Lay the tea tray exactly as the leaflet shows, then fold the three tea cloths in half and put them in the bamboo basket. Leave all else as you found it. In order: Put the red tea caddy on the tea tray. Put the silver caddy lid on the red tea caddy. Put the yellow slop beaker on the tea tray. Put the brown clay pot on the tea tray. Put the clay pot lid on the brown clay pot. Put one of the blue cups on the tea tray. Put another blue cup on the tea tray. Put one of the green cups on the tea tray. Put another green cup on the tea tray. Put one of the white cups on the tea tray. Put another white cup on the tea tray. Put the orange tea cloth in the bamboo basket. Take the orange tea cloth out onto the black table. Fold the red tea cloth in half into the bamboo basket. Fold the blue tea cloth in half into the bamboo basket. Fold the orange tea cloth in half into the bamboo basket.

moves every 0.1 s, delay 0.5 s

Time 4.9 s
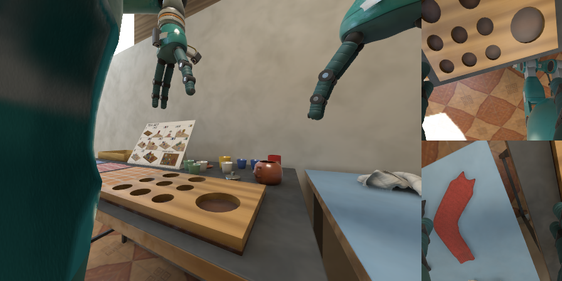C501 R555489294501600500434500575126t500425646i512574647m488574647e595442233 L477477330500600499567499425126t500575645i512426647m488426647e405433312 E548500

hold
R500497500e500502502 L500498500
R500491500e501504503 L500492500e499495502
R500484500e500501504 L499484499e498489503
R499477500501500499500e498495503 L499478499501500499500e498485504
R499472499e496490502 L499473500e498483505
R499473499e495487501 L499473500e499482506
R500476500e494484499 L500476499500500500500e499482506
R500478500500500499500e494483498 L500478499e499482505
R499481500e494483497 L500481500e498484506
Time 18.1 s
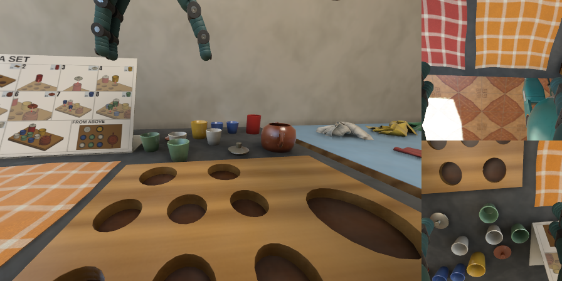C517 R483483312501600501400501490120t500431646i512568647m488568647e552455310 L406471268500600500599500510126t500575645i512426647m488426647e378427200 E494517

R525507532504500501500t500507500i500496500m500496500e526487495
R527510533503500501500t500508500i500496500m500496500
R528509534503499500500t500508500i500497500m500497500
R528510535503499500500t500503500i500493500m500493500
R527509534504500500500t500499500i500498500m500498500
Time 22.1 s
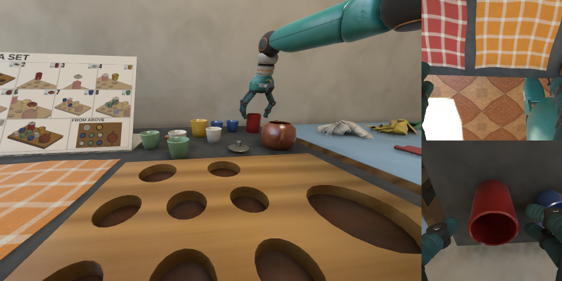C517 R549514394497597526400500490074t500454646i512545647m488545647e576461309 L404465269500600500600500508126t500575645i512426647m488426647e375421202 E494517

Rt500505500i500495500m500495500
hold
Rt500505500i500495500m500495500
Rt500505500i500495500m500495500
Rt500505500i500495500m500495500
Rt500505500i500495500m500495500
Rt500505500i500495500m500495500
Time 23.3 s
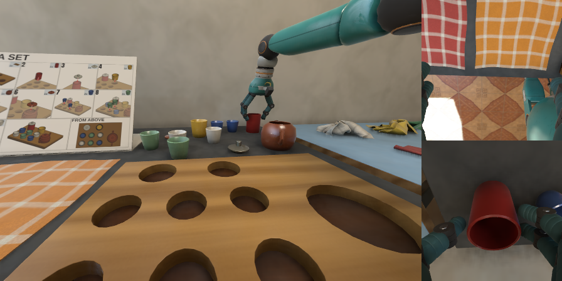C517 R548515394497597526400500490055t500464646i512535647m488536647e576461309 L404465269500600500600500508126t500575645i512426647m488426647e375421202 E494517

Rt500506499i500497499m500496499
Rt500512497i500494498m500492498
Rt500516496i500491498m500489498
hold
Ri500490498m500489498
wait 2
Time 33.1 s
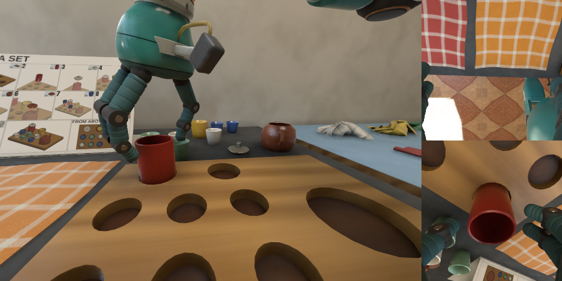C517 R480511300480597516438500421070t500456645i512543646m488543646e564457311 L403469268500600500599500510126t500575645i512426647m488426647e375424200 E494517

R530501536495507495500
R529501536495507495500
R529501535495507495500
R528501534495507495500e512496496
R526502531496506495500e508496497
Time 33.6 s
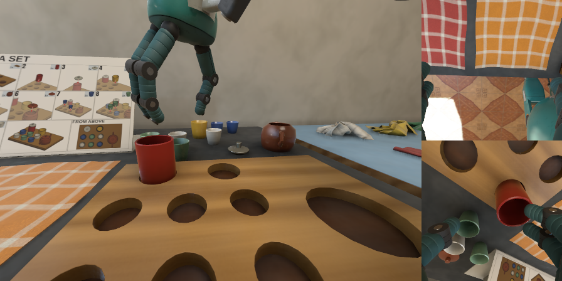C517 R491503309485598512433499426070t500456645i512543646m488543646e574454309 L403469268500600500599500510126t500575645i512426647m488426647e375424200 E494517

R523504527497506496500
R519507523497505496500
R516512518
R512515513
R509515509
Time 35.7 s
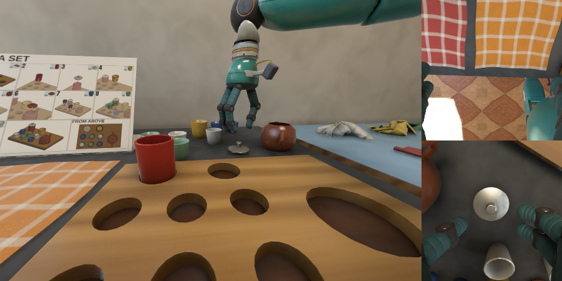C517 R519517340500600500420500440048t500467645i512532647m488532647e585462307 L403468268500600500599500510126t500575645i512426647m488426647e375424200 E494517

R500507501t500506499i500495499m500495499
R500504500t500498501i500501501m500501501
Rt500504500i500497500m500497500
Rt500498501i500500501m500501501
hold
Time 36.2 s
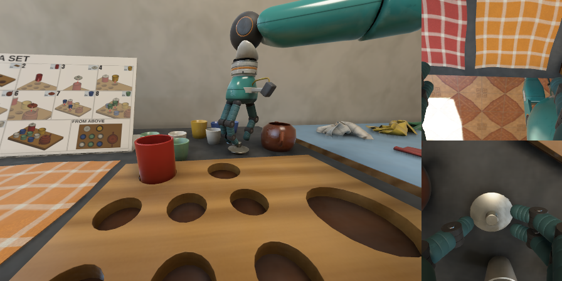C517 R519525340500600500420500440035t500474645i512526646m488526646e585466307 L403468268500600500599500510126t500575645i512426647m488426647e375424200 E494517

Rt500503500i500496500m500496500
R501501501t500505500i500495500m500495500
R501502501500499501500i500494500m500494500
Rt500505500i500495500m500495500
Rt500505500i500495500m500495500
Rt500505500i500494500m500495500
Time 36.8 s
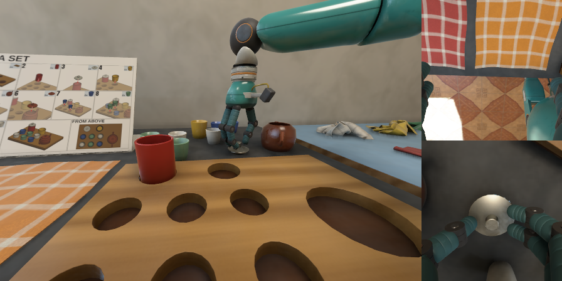C517 R519527340500600500420500441032t500475646i512524647m488524647e585466307 L403468268500600500599500510126t500575645i512426647m488426647e375424200 E494517

Rt500505500i500495500m500495500
Rt500505500i500494500m500495500
Rt500505500i500494500m500494500
Rt500505500i500494500m500494500
Rt500499500i500494500m500499500
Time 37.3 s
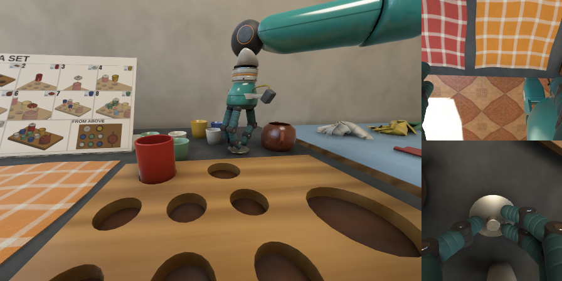C517 R519527341499600500420499440016t500483645i512516647m488516647e585466307 L403468268500600500599500510126t500575645i512426647m488426647e375424200 E494517

Rt500503498i500497498m500496498
Rt500509496i500495497m500493497
Rt500514494i500494496m500490496
Rt500511496i500495498m500492497
hold
R500496499m500491496
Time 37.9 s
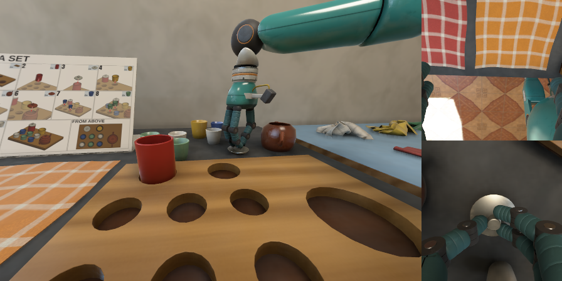C517 R519527341499600500420499440007t500486646i512509648m488512648e586466307 L403468268500600500599500510126t500575645i512426647m488426647e375424200 E494517

R500490499t500510496
R499484499i500495498e499488500
R498479498m500490496
R497473497i500494498
R497470496
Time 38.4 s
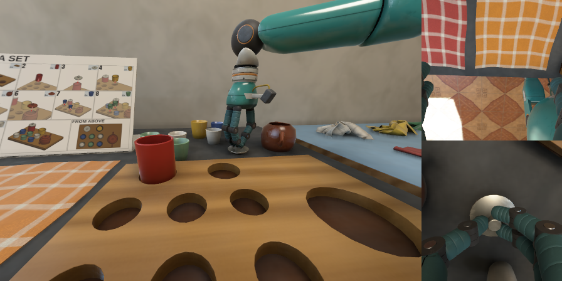C517 R519527341499600500420499440004t500489645i512508646m488512647e586466307 L403468268500600500599500510126t500575645i512426647m488426647e375424200 E494517

R494464494t500511495
R491462490m500489496
R483466483500498499500i500494497
R476474476500497499500m500489495
R470485471500496500500t500512495m500488495e481489504
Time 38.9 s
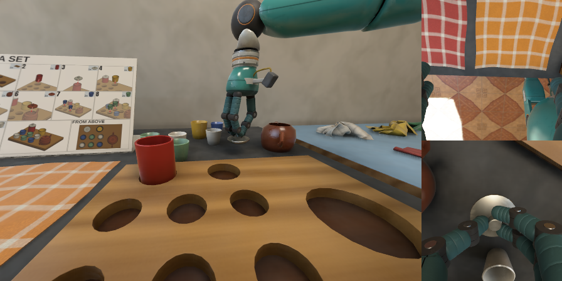C517 R518516339499600500420499440004t500489645i512508646m488512647e585460307 L403469268500600500599500510126t500575645i512426647m488426647e375424200 E494517

R467493469500495500500e479491504
R467498468500495500500
R468500469499496500500
R470500471499497500500
R472499473500496500500
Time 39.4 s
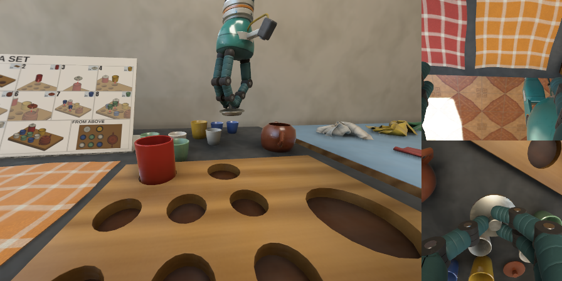C517 R509499330500600500422500438004t500489645i512507646m488512647e578452308 L403469268500600500599500510126t500575645i512426647m488426647e375424200 E494517

R475499475500496500500
R478500478500497500500
R480500482500498500500
R483501484500498500500
R487504488
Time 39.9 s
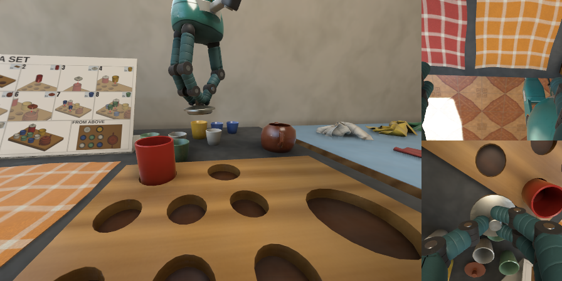C517 R491498313500600500427500431003t500489645i512507646m488512647e564450310 L403469268500600500599500510126t500575645i512426647m488426647e375424200 E494517

R491506491500499501500
R496507496e498500500
R499507499
R500504500
hold
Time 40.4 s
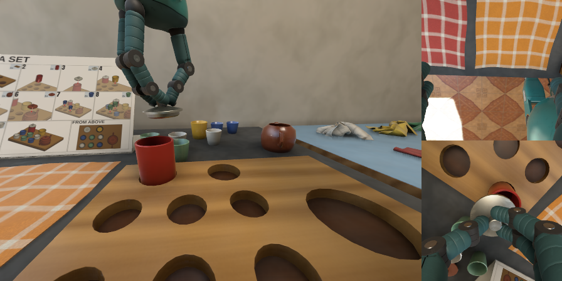C517 R480498303501600501431501428003t500489645i512507646m488512647e553450310 L403469268500600500599500510126t500575645i512426647m488426647e375424199 E494517

hold
hold
R500501500
R500503501
R500504501t500512494i500496498
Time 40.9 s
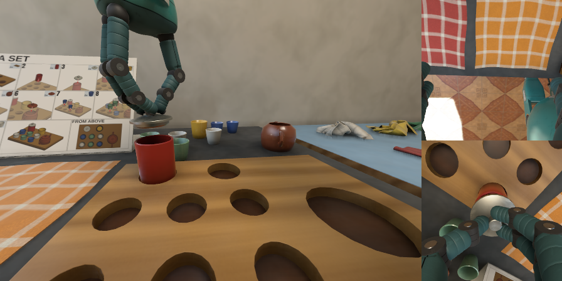C517 R479501301500600501431500427003t500489645i512507646m488512647e552450310 L403468268500600500599500510126t500575645i512426647m488426647e375424200 E494517

R500503500
R500503500
R500503500
R500503501m500487495
R500503501
R499504500
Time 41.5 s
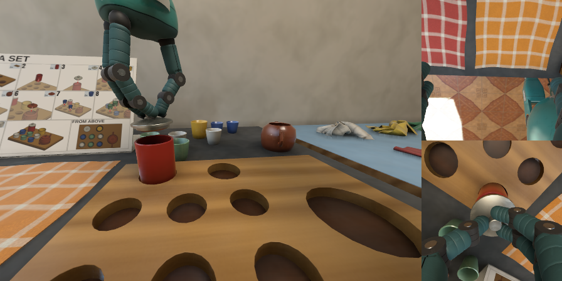C517 R479502301500600501431500427003t500490645i512507646m488512647e552451310 L403468268500600500599500510126t500575645i512426647m488426647e375424200 E494517

R499504500
R500503500
R501503500
R500503500
R500503500
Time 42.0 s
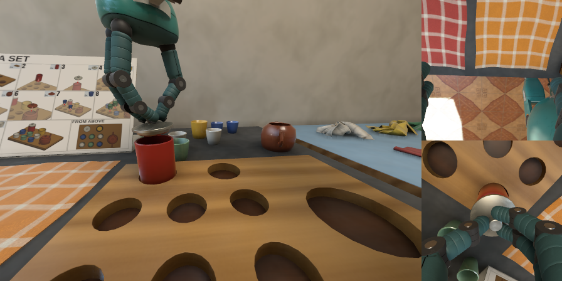C517 R478504301500600501431500427003t500490645i512508646m488512647e552452311 L403468268500600500599500510126t500575645i512426647m488426647e375424200 E494517

R500503500
R500503500t500511495i500495499m500486494
R500503500
R500503500
R500504500
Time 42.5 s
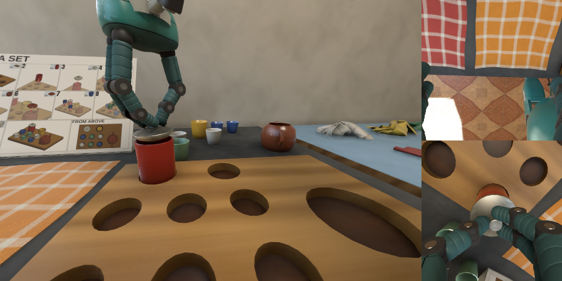C517 R478506301500600501431500427003t500490645i512508646m488512647e552453311 L403468268500600500599500510126t500575645i512426647m488426647e375424200 E494517

R500504500
R500503500
R500500500
hold
R500500500
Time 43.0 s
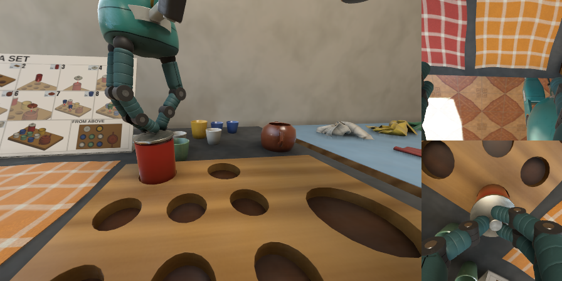C517 R478508301500600501431500427003t500490645i512507646m488512647e552454311 L403468268500600500599500510126t500575645i512426647m488426647e375424200 E494517

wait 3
Rt500508497i500497499m500490496
Rt500502499i500499500m500497499
Rt500499500i500501500m500501500
Rt500498500i500502500m500502500
Rt500497500i500504500m500503500
Rt500496500i500506500m500504500
Rt500487500i500518500m500513499
Rt500487500i500519499m500513499
Ri500513500m500508499
Ri500505500m500503500
hold
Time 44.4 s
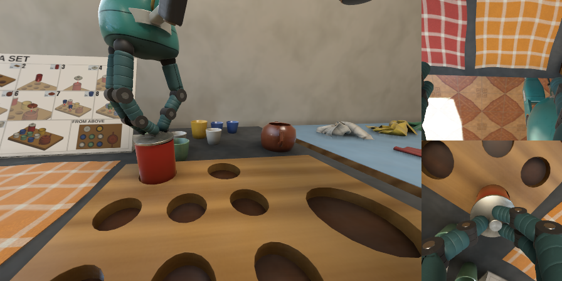C517 R478508301500600501431500427009t500486645i512510646m488515647e552454311 L403468268500600500599500510126t500575645i512426647m488426647e375424200 E494517

Ri500499500
hold
hold
R500496500t500494500i500505500m500505500
R500491500t500486500i500514500m500514500
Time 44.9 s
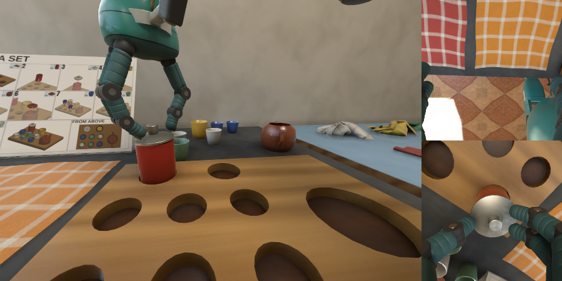C517 R478508301500600501431500427037t500473645i512527646m488527647e552454311 L403468268500600500599500510126t500575645i512426647m488426647e375424200 E494517

R500485500t500478500i500522500m500522500
R500482501t500481500i500519500m500519500
R502482508501502500500
R504485518502505500500
R506491528503508501500
R507498535503510502500
R509502540504511503500i500501500
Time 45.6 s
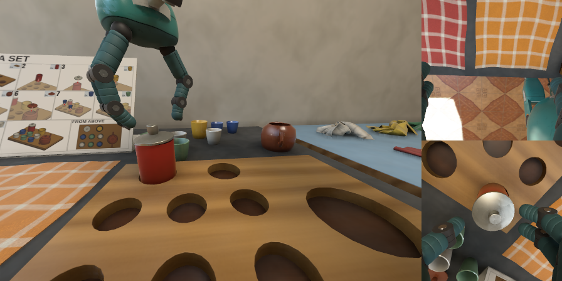C517 R478502301500600501431500427074t500454646i512544647m488545647e552451311 L403468268500600500599500510126t500575645i512426647m488426647e375424200 E494517

R509503542505511503500e512500500
R509502542505512502500e508500500
R509501543505512502500e506501500
R509502542505512503500e506502500
R509502542505512503500e503500500
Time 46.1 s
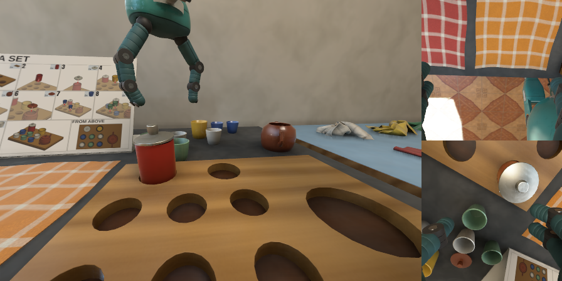C517 R482498318497600506421502439083t500449645i512549646m488549647e557450311 L403469268500600500599500510126t500575645i512426647m488426647e375424200 E494517

R509503541505511502500
R508502540505511502500
R507503537504511502500
R506503534504510502500
R504503529504507502500
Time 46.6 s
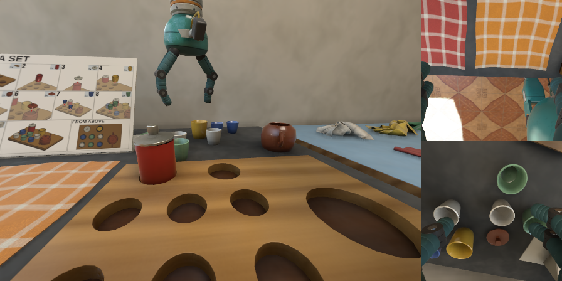C517 R487500341495599515409502459083t500449645i512550646m488549647e560450311 L403469268500600500599500510126t500575645i512426647m488426647e375424200 E494517

R503505526503506502500
R502507523
R500508520501501500500
R499508515
R498508512
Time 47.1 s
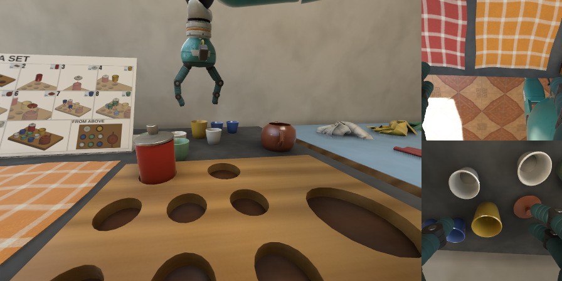C517 R490501361495597524403501476083t500449645i512550646m488549647e558453311 L403468268500600500599500510126t500575645i512426647m488426647e375424200 E494517

R499506509
R499504507
hold
hold
hold
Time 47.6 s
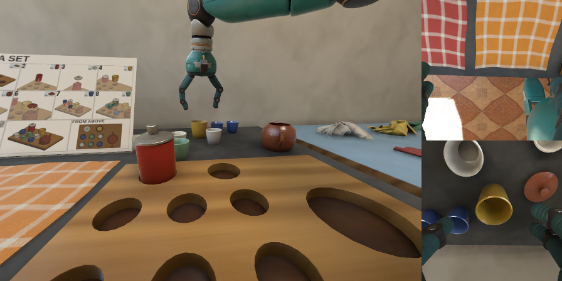C517 R491505372495597525402501480083t500449645i512550646m488549647e552456311 L403468268500600500599500510126t500575645i512426647m488426647e375424200 E494517

R499499495500499500500t500509500i500491500m500492500
R498498490499497500500t500512500i500488500m500488500
R497497485498495499500t500511500i500488500m500488500
R497497480498494499500t500507500i500488500m500488500e509495500
R496496474497493498500t500508500i500488500m500488500e510493499
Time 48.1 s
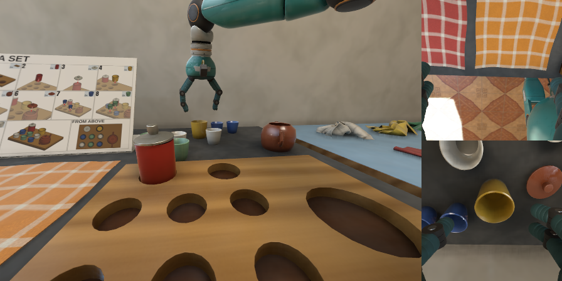C517 R490506373495597525402501480083t500449645i512550646m488549647e550456311 L403468268500600500599500510126t500575645i512426647m488426647e375424200 E494517

R495495469496492498500t500511500i500488500m500488500
R494494463496490498500t500512500i500494500m500495500
R493493459495488498500t500505500i500495500m500495500
R493492457495488497500t500505500i500496500m500496500
R493493455495488497500t500503499m500496499e503494499
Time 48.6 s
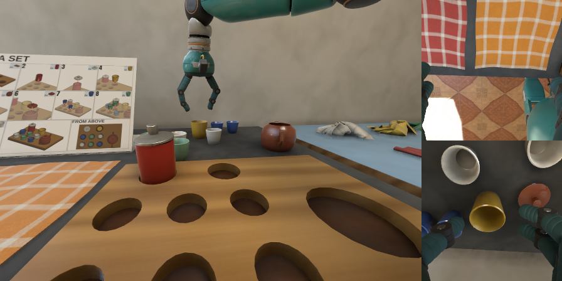C517 R489504364495597522405502470054t500462645i512534647m488534647e554454311 L403469268500600500599500510126t500575645i512426647m488426647e375424200 E494517

R493493454494487497500t500503500i500498500m500498500e500493499
R493492455494487498500t500504499i500497499m500496499e499494499
R492492456495487498500t500499500i500499500m500501500e497495499
R492493456495488497500t500500501i500500501m500501500e493495499
R493496459495489497500t500499501i500501501m500501501
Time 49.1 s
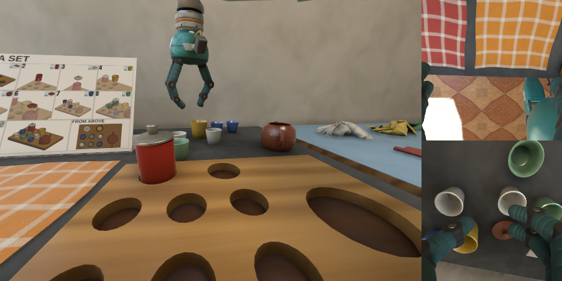C517 R485501341496599513413503450034t500473645i512525647m488525647e558452311 L403468268500600500599500510126t500575645i512426647m488426647e375424200 E494517

R493498462495490498500i500501500
R494503467497494499500
R494508471
R495513477
R497516484
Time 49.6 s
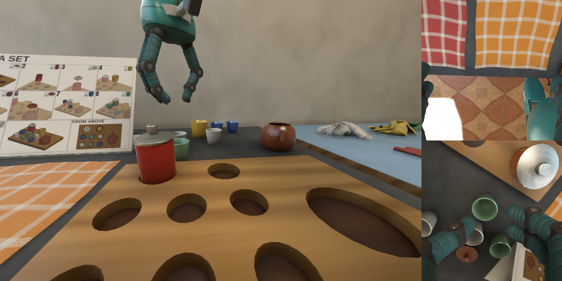C517 R481497316499600503428501431032t500475646i512524647m488524646e555449310 L403469268500600500599500510126t500575645i512426647m488426647e375424200 E494517

R498517493
R499516498
R500512500
R500508500
R500505500
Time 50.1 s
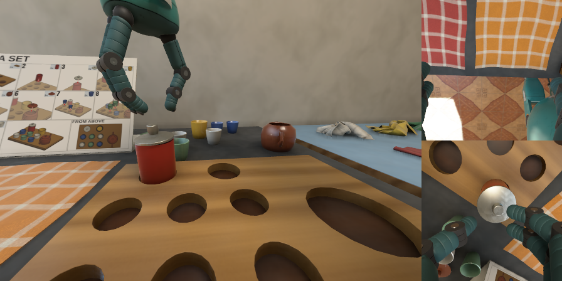C517 R478502302500600501431500427032t500475646i512524647m488524647e552452311 L403468268500600500599500510126t500575645i512426647m488426647e375424200 E494517

hold
R500500500
hold
hold
R500500500
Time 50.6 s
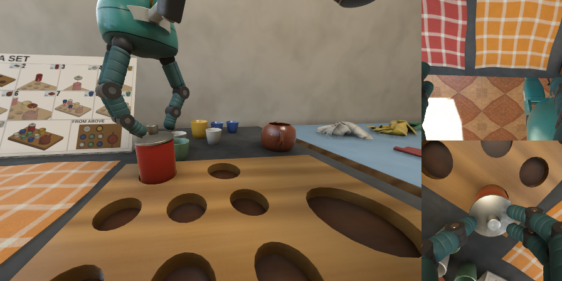C517 R478508301500600500431500427032t500475646i512524647m488524647e552455311 L403468268500600500599500510126t500575645i512426647m488426647e375424200 E494517

R500501500
Re500498500
R499501499
R499501499
hold
R500502500
hold
R499502499t500501499
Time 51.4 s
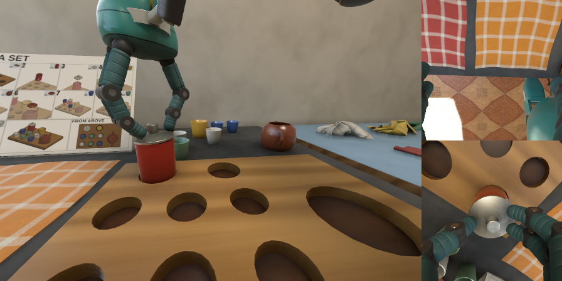C517 R480505301500600500430500429032t500475646i512524647m488524647e554452310 L404465269500600500600500508126t500575645i512426647m488426647e375422202 E494517

hold
hold
R500502499
R499502499m500500499
hold
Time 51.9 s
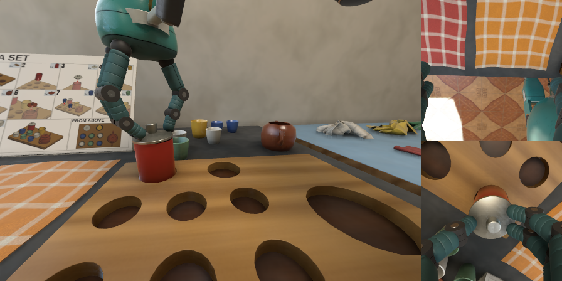C517 R480506301500600500430500429033t500474646i512524647m488524647e554452310 L404465269500600500600500508126t500575645i512426647m488426647e375421202 E494517

R499503499
Rt500502500
Rt500501500
R500500500t500504499i500497500m500498500
Rt500508498i500495499m500496499
Rt500509498i500493499m500494499
Rt500509498
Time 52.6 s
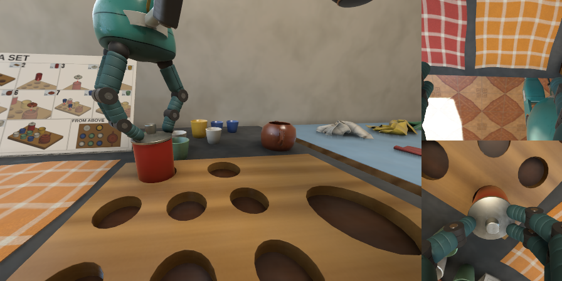C517 R480506300500600501430500429033t500474645i512524646m488523646e553452310 L404465269500600500600500508126t500575645i512426647m488426647e375421202 E494517

Ri500496499
hold
R500501500t500503499i500501500m500501500
R501499501t500502500m500502501
R501495501t500500499i500503501m500503501
R501489501t500499500i500503501m500503501
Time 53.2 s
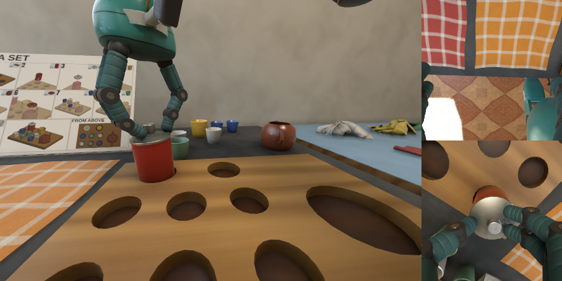C517 R480506301500600500430500429026t500476645i512520646m488519645e554452310 L404465269500600500600500508126t500575645i512426647m488426647e375421202 E494517

R501484502t500497501i500504501m500503501
R501481503
R500487502
Rm500501500
R500500500
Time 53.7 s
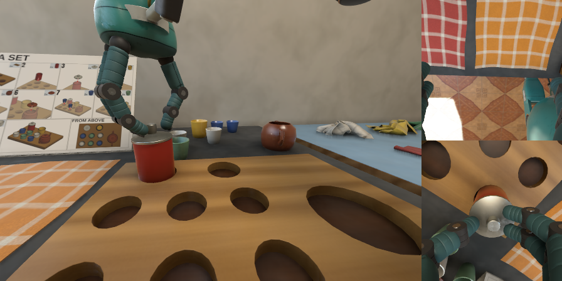C517 R480503301499600500430500429027t500477644i512521646m488521646e554451310 L404465269500600500600500508126t500575645i512426647m488426647e375421202 E494517

hold
R500502499
R499504499
R499505499
R499505499
R500505499
R500505499
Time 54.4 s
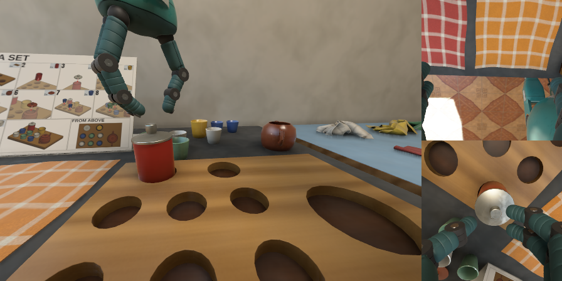C517 R480498302499600500430500429032t500475646i512523647m488524647e554448309 L404465269500600500600500508126t500575645i512426647m488426647e375421202 E494517

R500505500
R500505500
R500504500
R499504500
R499504500
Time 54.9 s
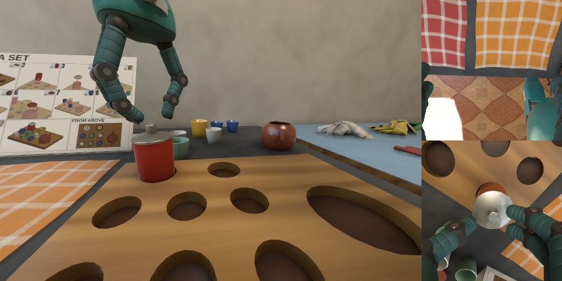C517 R480501301500600500430500429032t500475646i512523647m488524647e554450310 L404465269500600500600500508126t500575645i512426647m488426647e375421202 E494517

R500504500
R500505500
R500505500
R500505500
R501505500
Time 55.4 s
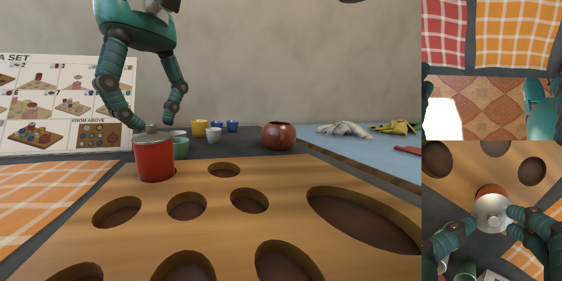C517 R480503301500600500430500429032t500475646i512523647m488524647e554451310 L404465269500600500600500508126t500575645i512426647m488426647e375421202 E494517

R501504500
R501504500
hold
R501504500
hold
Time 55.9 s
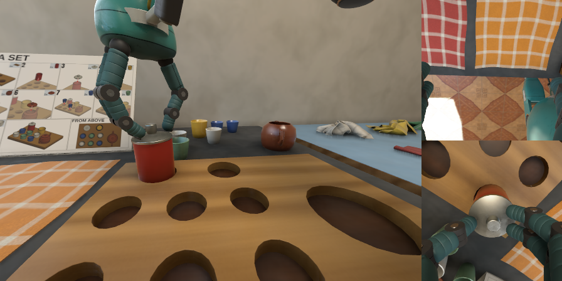C517 R480506301499600500430500429032t500475646i512523647m488524647e554453310 L404465269500600500600500508126t500575645i512426647m488426647e375421202 E494517

R500500500i500501501
Rm500501501
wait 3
Rt500501500
Rt500497500i500504500m500504500
R501498500t500487499i500514499m500514499
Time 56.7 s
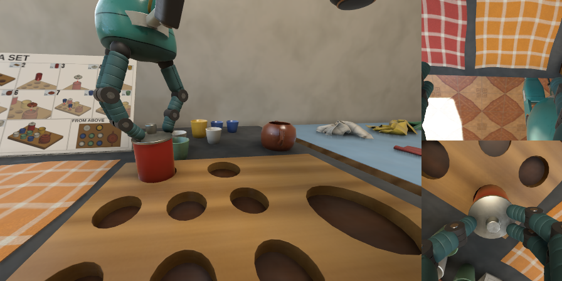C517 R480506301499600500430500429033t500475646i512524647m488524647e554453310 L404465269500600500600500508126t500575645i512426647m488426647e375421202 E494517

R501494500t500475499i500524499m500525499
R500488500t500478499i500521499
R500484501t500487500i500513500m500513500
R500481505
R502480510500502500500
R504486520502505501500
R506494530504509501500
R508500537504511502500
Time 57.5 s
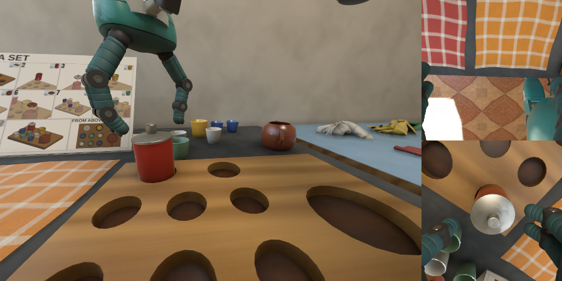C517 R480501301499600500430500429079t500451645i512547646m488547646e554450310 L404465269500600500600500508126t500575645i512426647m488426647e375421202 E494517

R509502541504512502500
R510502543505512502500e511500500
R509502543505512503500e509499500
R509502542505511503500e507500500
R509502543505511502500
